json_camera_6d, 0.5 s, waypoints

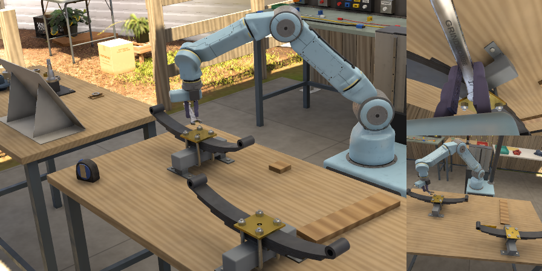R -29 -75 2045, 8 92 37, 98 -14 13, 18. Camera 824, -7 -93 -37
{"arm": {"position": [-0.029, -0.075, 2.045], "rotation": [-0.175, -0.356, 0.918, 0.981, -0.138, 0.134], "gripper": 0.018}}

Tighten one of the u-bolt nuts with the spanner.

{"arm": {"position": [-0.028, -0.067, 2.048], "rotation": [-0.177, -0.355, 0.918, 0.981, -0.136, 0.137], "gripper": 0.000}}
